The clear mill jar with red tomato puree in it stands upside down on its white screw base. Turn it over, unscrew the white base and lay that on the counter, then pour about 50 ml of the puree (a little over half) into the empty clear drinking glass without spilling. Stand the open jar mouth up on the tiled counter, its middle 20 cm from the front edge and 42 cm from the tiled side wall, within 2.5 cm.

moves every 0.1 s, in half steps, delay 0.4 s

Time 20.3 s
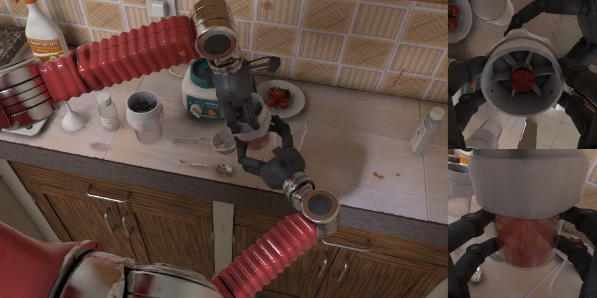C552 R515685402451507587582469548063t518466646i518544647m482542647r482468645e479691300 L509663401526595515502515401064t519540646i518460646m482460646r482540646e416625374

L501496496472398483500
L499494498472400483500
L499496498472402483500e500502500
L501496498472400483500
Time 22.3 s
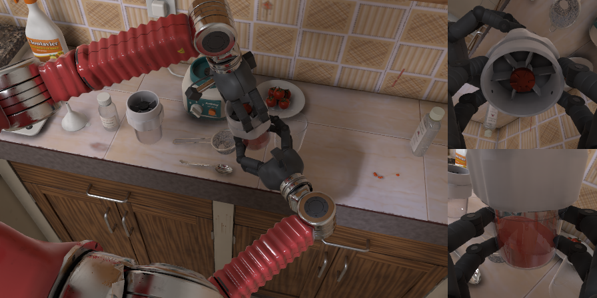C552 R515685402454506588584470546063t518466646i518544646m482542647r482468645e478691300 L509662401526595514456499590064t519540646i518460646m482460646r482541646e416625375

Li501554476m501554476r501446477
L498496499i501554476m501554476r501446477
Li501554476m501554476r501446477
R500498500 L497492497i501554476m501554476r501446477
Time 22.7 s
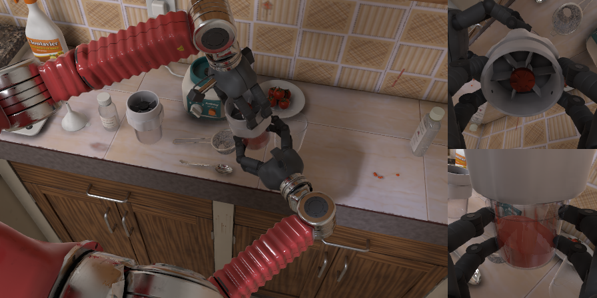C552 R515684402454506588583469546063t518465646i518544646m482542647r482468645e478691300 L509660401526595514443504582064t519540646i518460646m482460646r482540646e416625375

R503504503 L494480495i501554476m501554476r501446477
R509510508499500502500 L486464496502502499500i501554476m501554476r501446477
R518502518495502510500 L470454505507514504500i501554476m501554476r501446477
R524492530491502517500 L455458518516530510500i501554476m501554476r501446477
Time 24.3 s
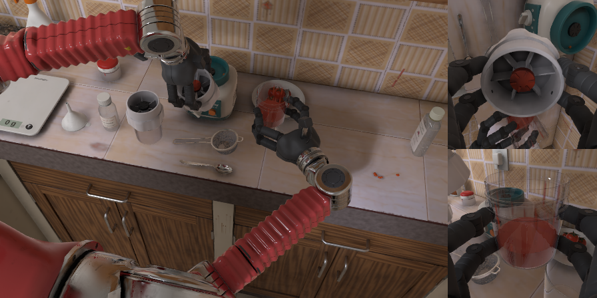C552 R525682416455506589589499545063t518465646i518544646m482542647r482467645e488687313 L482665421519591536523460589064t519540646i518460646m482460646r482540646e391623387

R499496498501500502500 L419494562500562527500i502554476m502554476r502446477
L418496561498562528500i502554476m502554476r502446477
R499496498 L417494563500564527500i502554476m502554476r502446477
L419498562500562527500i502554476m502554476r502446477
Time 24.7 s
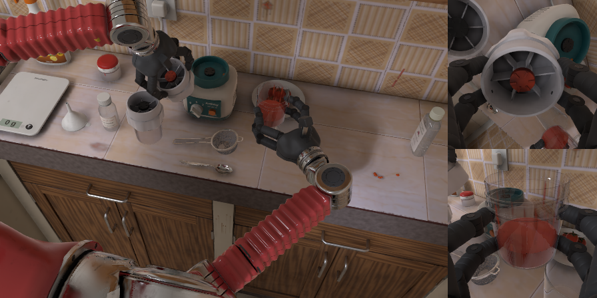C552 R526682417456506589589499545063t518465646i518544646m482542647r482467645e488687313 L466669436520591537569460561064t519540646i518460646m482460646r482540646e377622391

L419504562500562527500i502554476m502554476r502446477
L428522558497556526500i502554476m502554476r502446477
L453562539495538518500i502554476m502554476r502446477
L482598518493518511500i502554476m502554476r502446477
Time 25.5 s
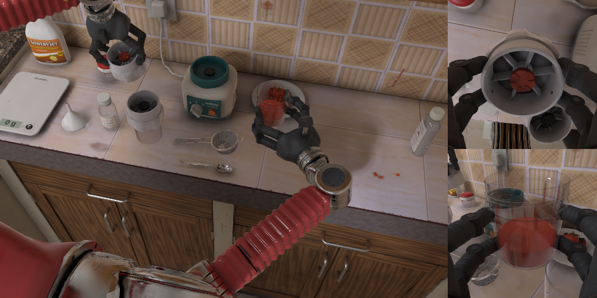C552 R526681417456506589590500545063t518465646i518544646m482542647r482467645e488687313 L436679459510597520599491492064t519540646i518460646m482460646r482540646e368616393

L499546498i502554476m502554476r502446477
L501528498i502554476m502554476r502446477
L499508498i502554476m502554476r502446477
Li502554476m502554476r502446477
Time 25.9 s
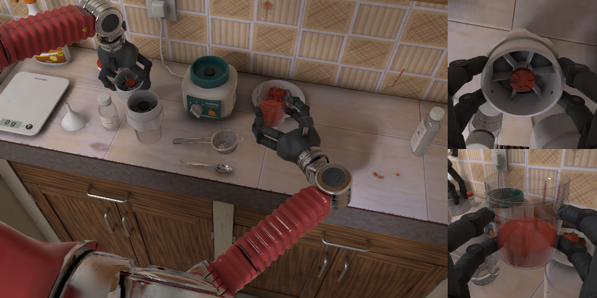C552 R526682417456506589590500545063t518465646i518544646m482542647r482467645e488687313 L437700460508598516599494492064t519540646i518460646m482460646r482540646e378626390

Lt499462489i502554477m502554477r502446477
Li502554477m502554477r502446477
Li502554476m502554476r502446477
L499500498i502554476m502554476r502446477
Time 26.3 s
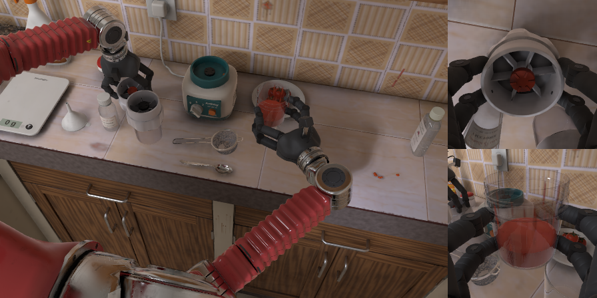C552 R526682417455506589589500545063t518465646i518543646m482541646r482467645e488687313 L437706460508598517599494492064t519540646i518460646m482460646r482540646e380630388

L499506498i502554476m502554476r502446477
L501508498i502554476m502554476r502446477
L501508498i502554476m502554476r502446477
L499508498i502554476m502554476r502446477
L499496498i502554476m502554477r502446477
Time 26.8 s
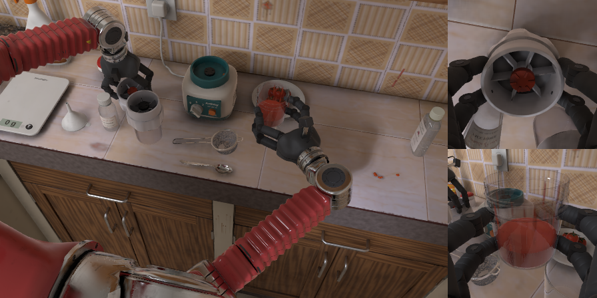C552 R526681417455506589589500545063t518465646i518543646m482541646r482467645e488687313 L437707460508598517599493492064t519540646i518460646m482460646r482540646e380630388

Li502554476m502553477r502446477
L499496498i502554477m502554477r502446477
Li502554477m502554477r502446477
Li502554477m502554477r502446477
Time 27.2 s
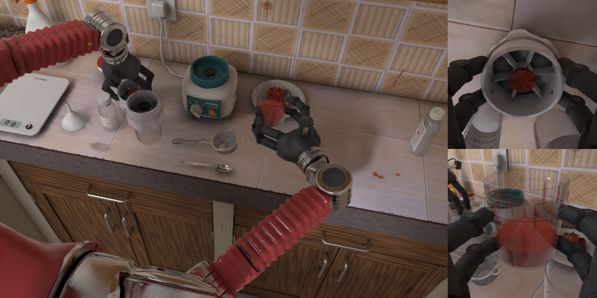C552 R526681417455506589589500545063t518465646i518543646m482541646r482467645e488687313 L437708460508598517599494491064t519540646i518460646m482460646r482541646e382631388

Li502554476m502554477r502446477
Lt499472494i502540487m502540488r502459488
Lt500492499i501513499m501513499r501487499
Lt500501500i500500501m500500501r500500501
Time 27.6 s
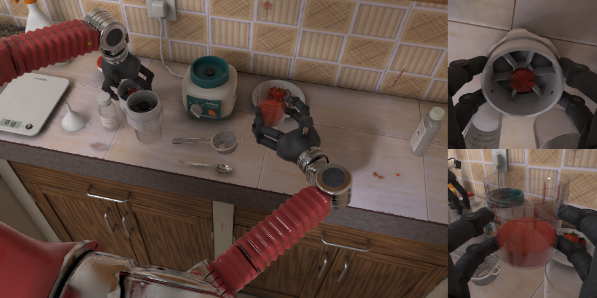C552 R526682417455506589589500545063t518465646i518543646m482541646r482467645e488687313 L437708460508598517599494492064t519540646i518460646m482460646r482541646e381631388

hold
Li500500499m500500499r500501500
Lt499500500i500500499m500500499
Lt500503500i500498500m500498500r500502500
Lt500507500i500493500m500493500r500506500
Lt500507500i500492500m500493500r500507499
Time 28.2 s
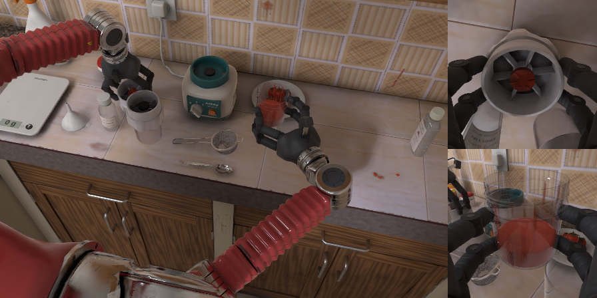C552 R526681417455506589589500545063t518465646i518543646m482541646r482467645e488687313 L437708460508598517599494492069t519543646i518458647m482458647r482543647e381631388

Lt500504500i500495500m500496500r500504500
Lt499500500i500499500r500501500
Lt500499500
L499494498t500501500i500499500m500498500r500501500
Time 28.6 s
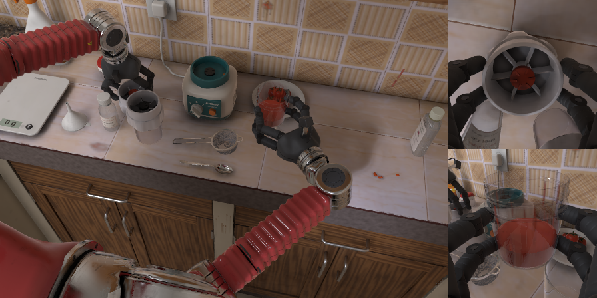C552 R526682417455506589589500545063t518465646i518543646m482541646r482467645e488687313 L437708460508598517599494492075t519546646i518455647m482455646r482545647e381631388

L499484496t500505500i500495500m500495500r500505500
L496468493
L495444489504500499500
L491422484507500496500t500501500
L489412478513502494500
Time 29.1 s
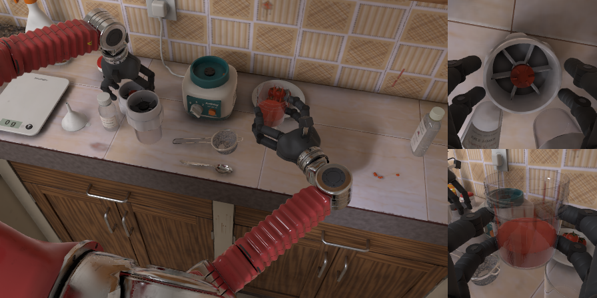C552 R526682417455506589589500545063t518465646i518543646m482541646r482467645e488687313 L437707460508598517599493492083t519550646i518450647m482450646r482549647e381631388

L487410471518500490500
L484412461524500489500
L479416452528500487500
L475422445529500487500
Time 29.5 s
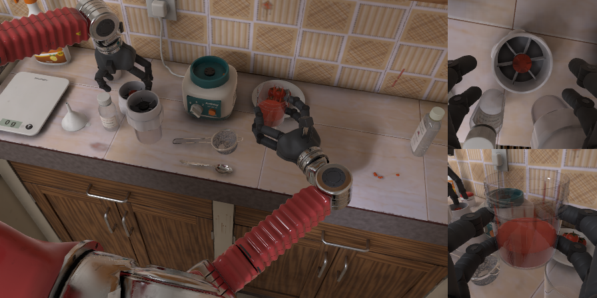C552 R526682417455506589589500545063t518465646i518543646m482541646r482467645e488687313 L436695458509597521599492491092t518554646i518446647m482447646r482554647e372627390

L473436439529500487500
L475448439528502487500
L480466450520502490500
L488478466512500492500
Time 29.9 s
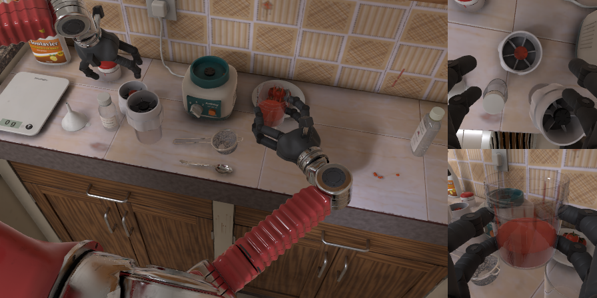C552 R526681417455506589589500545063t518465646i518543646m482541646r482467645e488687313 L432678450517591538598486489092t518554646i518446647m482446646r482554647e351620391

L495490485507500496500
hold
hold
L499498498
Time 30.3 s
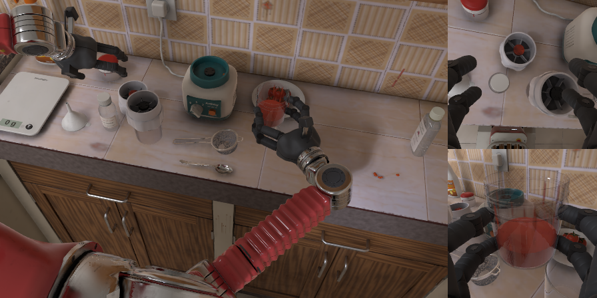C552 R526681417455506589589500545063t518465646i518543646m482541646r482467645e488687313 L427668440525581553597480486092t518554646i518446647m482446646r482554647e335618387

R499496498499500502500
R499496498497500509500
R499496498491500517500
R498496499484500530500
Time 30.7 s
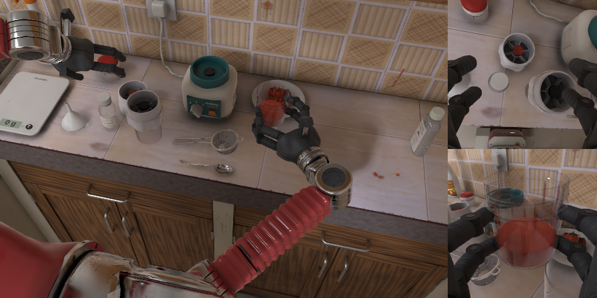C552 R526681417455506589589500545063t518465646i518543646m482541646r482467645e488687313 L427668439526580555597479485092t518554646i518446647m482446646r482554647e333619386

R497494497479500542500
R497494497475500549500
R497496497472500552500
R498498499473500554500
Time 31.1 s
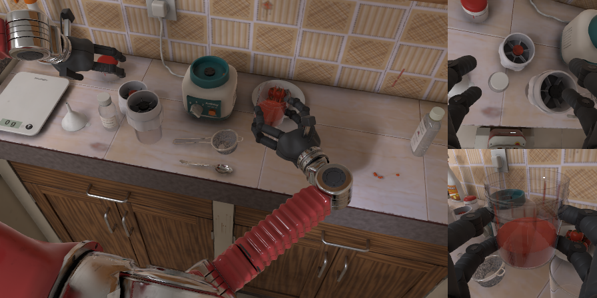C552 R526682417455506589589510544063t518465646i518543646m482541646r482467645e488686314 L427668439526580555597479485092t518554646i518446647m482446646r482554647e333619386

R499498496473500554500
R499496496476500551500
R498496499478500544500
R498498499480498537500
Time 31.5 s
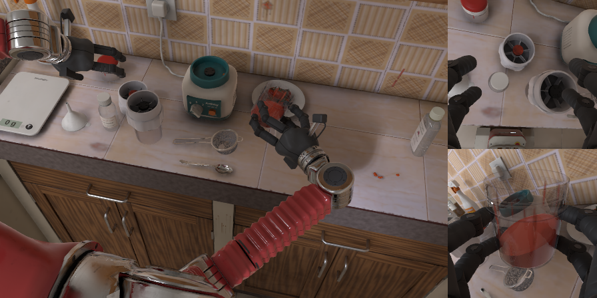C552 R525681416453505588579548539063t518465646i518543646m482541646r482467645e487686316 L427668439526580555597479485092t518554646i518446647m482446646r482554647e333619386

R499498498484498530500t500540484i500443477m500444475r500552474e495494512
R501498498488500522500
R499496498491500517500
R499496498494500514500
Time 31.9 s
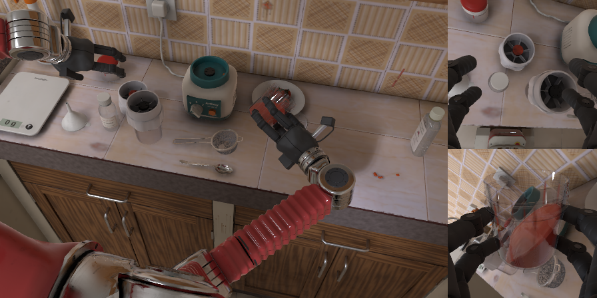C552 R524681416451504587556578528063t518465646i518543646m482541646r482467645e486685318 L427668439526580555597479485092t518554646i518446647m482446646r482554647e333619386

R499496498495500512500
R499496498497500509500
R499496498496500507500
R499498498496500507500
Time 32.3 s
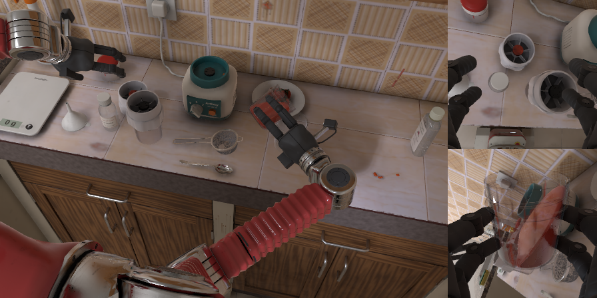C552 R525681416450503587543588522063t518465646i518544646m482541646r482467645e486684320 L427668439526580555597479485092t518554646i518446647m482446646r482554647e333619386

R499496498496500507500
R499496498496500507500
R499496498496500507500
R499496498496500507500
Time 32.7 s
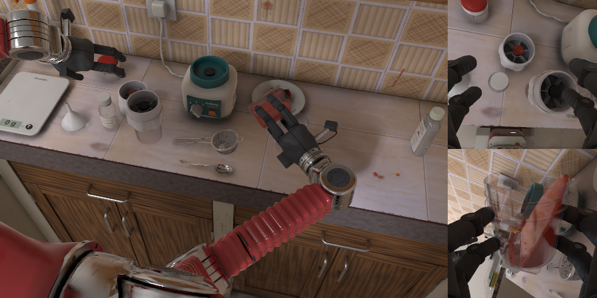C552 R525682416450502587537591519063t518465646i518544646m482541646r482467645e485683320 L427668439526580555597479485092t518554646i518446647m482446646r482554647e333619386

R499496498498500507500
R499496498498500507500
R499496498496500507500
R499496498496500507500
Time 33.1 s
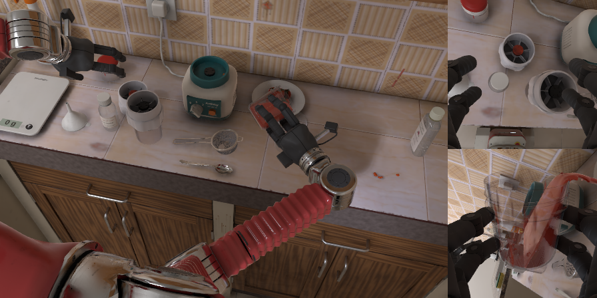C552 R525682416450502587532593516063t518465646i518544646m482541646r482467645e485683320 L427668439526580555597479485092t518554646i518446647m482446646r482554647e333619386

R499496498496500507500
R499498498496500507500
R500496500496500507500
R500496500496500507500
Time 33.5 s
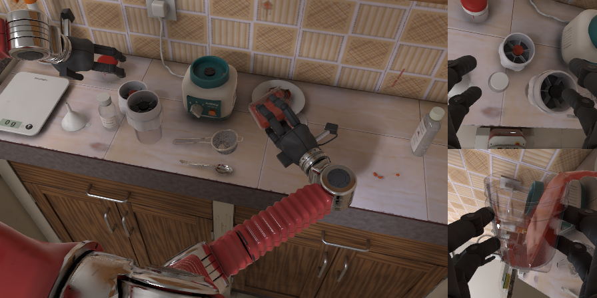C552 R525681416450502587526596513063t518465646i518544646m482541646r482467645e485683321 L427668439526580555597479485092t518554646i518446647m482446646r482554647e333619386

R499496498498500507500
hold
hold
hold
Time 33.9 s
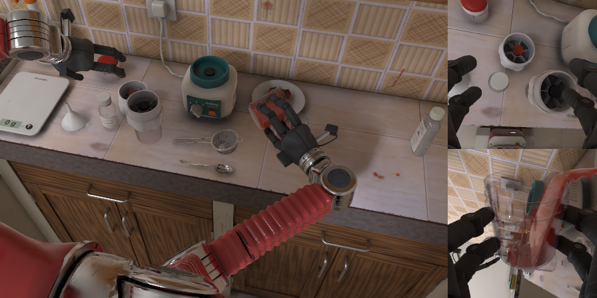C552 R525681416450501586521597511063t518465646i518544646m482541646r482467645e485683321 L427668439526580555597479485092t518554646i518446647m482446646r482554647e333619386

hold
hold
hold
hold
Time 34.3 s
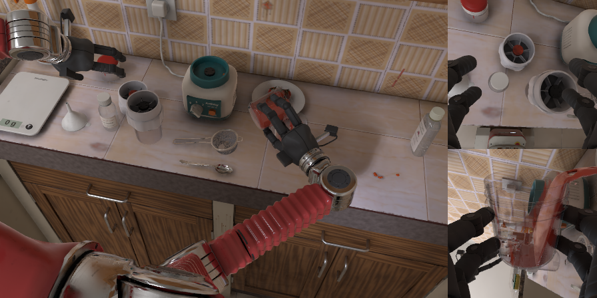C552 R525681416450501586519598510063t518465646i518543646m482541646r482467645e485683321 L427668439526580555597479485092t518554646i518446647m482446646r482554647e333619386

hold
hold
hold
hold
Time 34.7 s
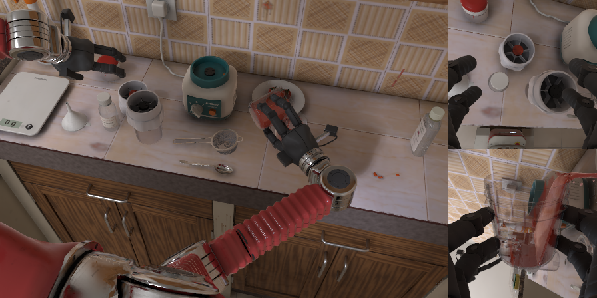C552 R525681416450501586519598510063t518465646i518543646m482541646r482467645e485683321 L427668439526580555597479485092t518554646i518446647m482446646r482554647e333619386

R499496498501500496500
R499496498508500485500
R499494498516500470500
R499490498524500455500
